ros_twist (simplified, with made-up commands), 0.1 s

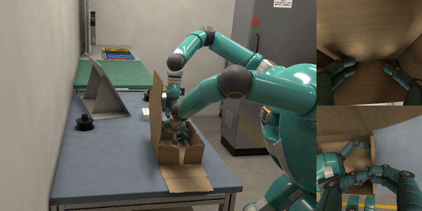R 518 -119 99, 3 13 -99, 6 -99 -12, 3, tips 0 -10 130, 12 9 131, -12 9 131. L 522 -109 23, 6 -69 -72, 99 -2 10, 59, tips 0 39 137, 12 -37 138, -12 -38 139. Base. Camera 697 1137 566, -9 -95 -31, -100 8 5

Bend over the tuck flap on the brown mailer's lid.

right_twist: {linear: {x: 0.005, y: -0.040, z: 0.132}, angular: {x: 0.22, y: 0.09, z: -0.18}}
right_gripper: {position: 0.009}
right_thumb: {thumb_x: 0.000, thumb_y: -0.012, thumb_z: 0.000}
right_index: {index_x: 0.000, index_y: 0.010, index_z: 0.000}
right_middle: {middle_x: 0.000, middle_y: 0.010, middle_z: 0.000}
left_twist: {linear: {x: 0.000, y: 0.000, z: 0.000}, angular: {x: 0.00, y: 0.00, z: 0.00}}
left_gripper: {position: 0.064}
left_thumb: {thumb_x: 0.000, thumb_y: 0.000, thumb_z: 0.000}
left_index: {index_x: 0.000, index_y: 0.000, index_z: 0.000}
left_middle: {middle_x: 0.000, middle_y: 0.000, middle_z: 0.000}
cmd_vel: {linear: {x: 0.000, y: 0.000}, angular: {z: 0.00}}
